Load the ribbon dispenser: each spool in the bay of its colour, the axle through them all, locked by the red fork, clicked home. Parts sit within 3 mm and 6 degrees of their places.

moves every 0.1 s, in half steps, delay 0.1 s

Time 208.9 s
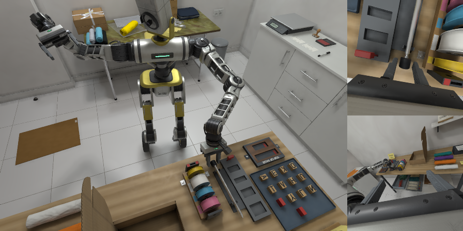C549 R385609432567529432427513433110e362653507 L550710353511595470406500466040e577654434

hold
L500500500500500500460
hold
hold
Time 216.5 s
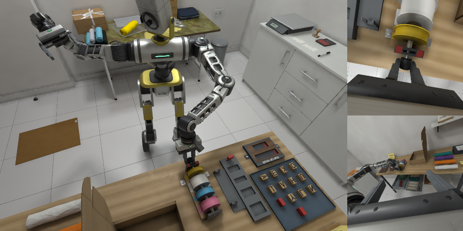C549 R385609432567529432427513433110e362653507 L522706353510595470406500466027e562647425

L504500492
L504498492
L502498493
hold
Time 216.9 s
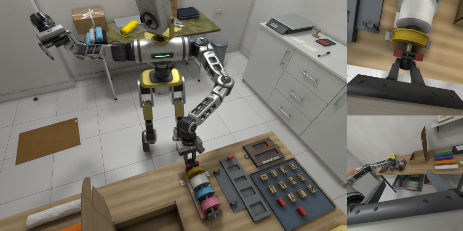C549 R385609432567529432427513433110e362653507 L522706352510595470406500466027e562647425

hold
hold
L501500497499500498515
hold
hold
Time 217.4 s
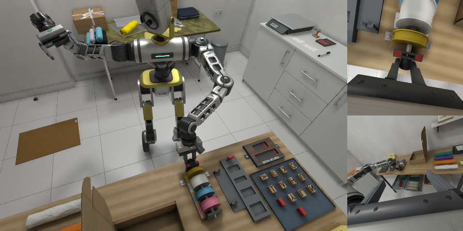C549 R385609432567529432427513433110e362653507 L522706352511595470406500466041e561646424

hold
L500488500
L499464503
L504438505
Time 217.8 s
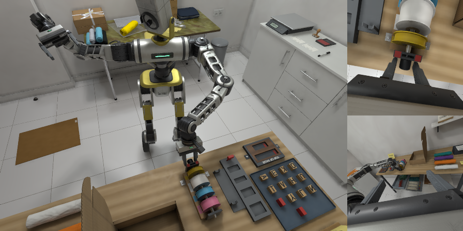C549 R385609432567529432427513433110e362653507 L522704352511595470406500466042e561646424

L513418506
L539428509500500500503
L574460512
L600486514500500500503
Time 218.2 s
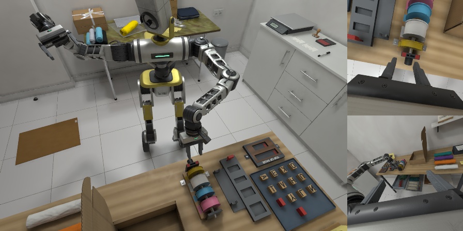C549 R385609432567529432427513433110e362653507 L529689353511594469406500466045e566639425

L606496513e571490539
L606498513
L606498513
L605500514500500500504
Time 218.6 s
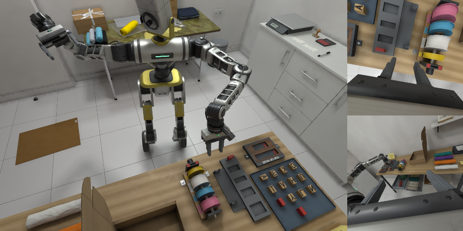C549 R385609432567529432427513433110e362653507 L555688356511594469406500466048e585637436

L598504514
L574514510
L537528504
L513528502
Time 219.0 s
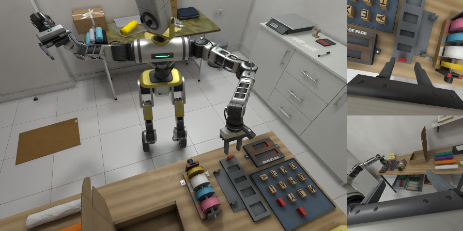C549 R385609432567529432427513433110e362653507 L571690359511594469406500467052e591638442

L504514501
L500504500
hold
hold
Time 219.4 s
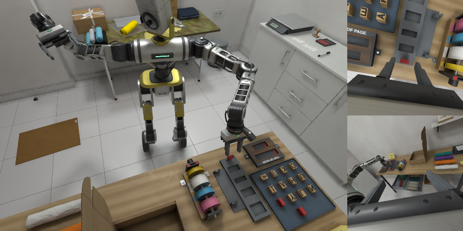C549 R385609432567529432427513433110e362653507 L571693359511594469406500467052e592640443

L499522503503498501495
L499544503505498502490
L501550502505498502500
L500542500
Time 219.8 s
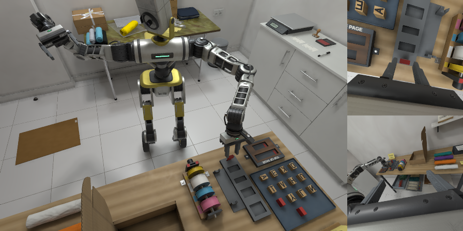C549 R385609432567529432427513433110e362653507 L571699359510595472406500466042e591642442

L498524501
L498508501
hold
L500500500500500500460
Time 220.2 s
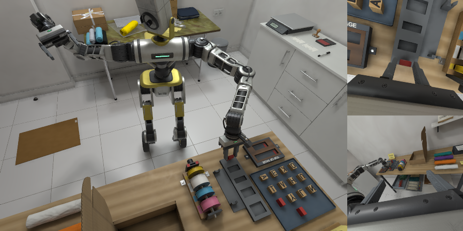C549 R385609432567529432427513433110e362653507 L571704359510595472406500465042e591644442

L500500500500500500460
L500500500500500500471
hold
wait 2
L501478497
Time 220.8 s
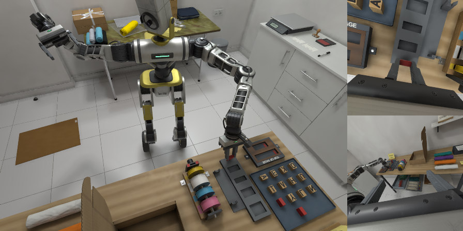C549 R385609432567529432427513433110e362653507 L571704359510595472406500465029e591644442

L501454497
L501430496
L495420493
L474420488
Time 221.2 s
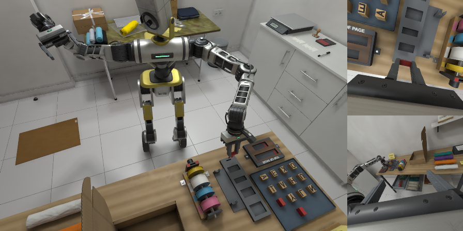C549 R385609432567529432427513433110e362653507 L571692358510595472406500465029e591640442

L450430484499500498500
L428458481497500499500
L412484478496500499500
L405496476496500499500
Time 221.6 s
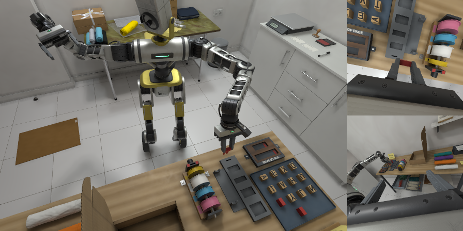C549 R385609432567529432427513433110e362653507 L559680355511595471406500465029e585634437

L405498476495500498500
L405500478
L406502480497502499500
L412506480496502499500
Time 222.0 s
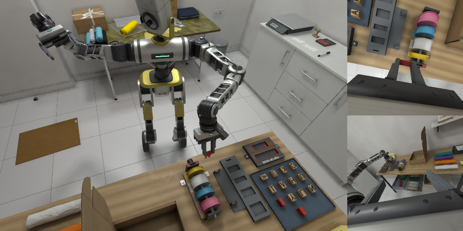C549 R385609432567529432427513433110e362653507 L537680350512594468406500465029e573634428

L424512482496500499500
L454524491
L483530495
L499524498
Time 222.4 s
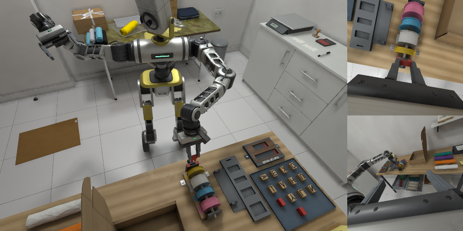C549 R385609432567529432427513433110e362653507 L524683347513593466406500465029e561635423

L500514500
L501506502
L501504502
hold
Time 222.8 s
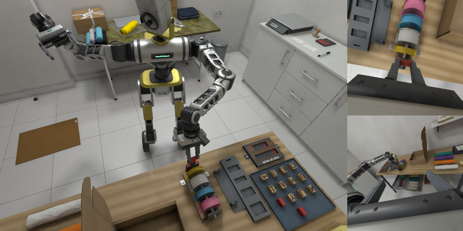C549 R385609432567529432427513433110e362653507 L524686347512593466406500466029e560637423

hold
L500500500
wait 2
L500502500
L500506500
L500508500
L500510500
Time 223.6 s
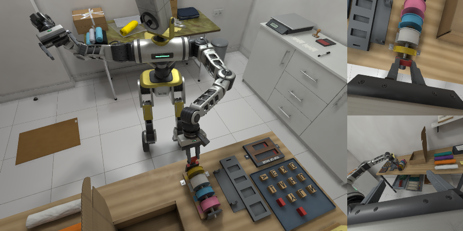C549 R385609432567529432427513433110e362653507 L524687347512593466406500466029e561637423

L500512500
L500512500
L500510500
L500510500
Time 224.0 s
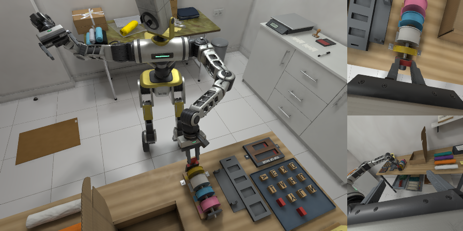C549 R385609432567529432427513433110e362653507 L524689347512593466406500466029e561638423

L500510500
L500510500
L500510500
L500512500
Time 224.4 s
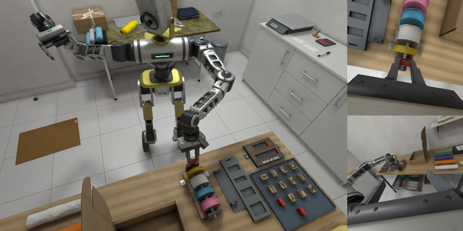C549 R385609432567529432427513433110e362653507 L524692347512593466406500466029e561639423

L500512500
L500512500
L500510500
L500510500
